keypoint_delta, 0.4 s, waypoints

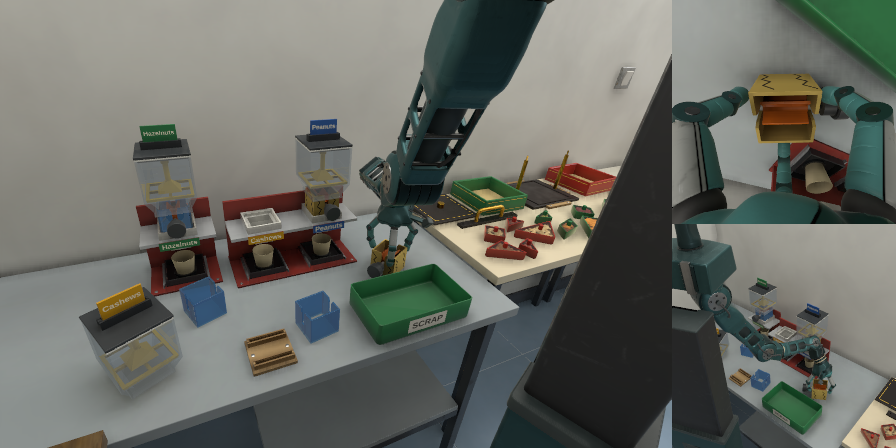R 172 552 845, -1 100 -1, -92 -1 -39, 90, tips 0 -53 152, 47 27 152, -46 26 152. Base. Camera 611, 2 49 87, 100 -4 0

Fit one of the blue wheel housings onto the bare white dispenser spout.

R498478497506500502494500496t500495500i503502500m495503500 B500500500
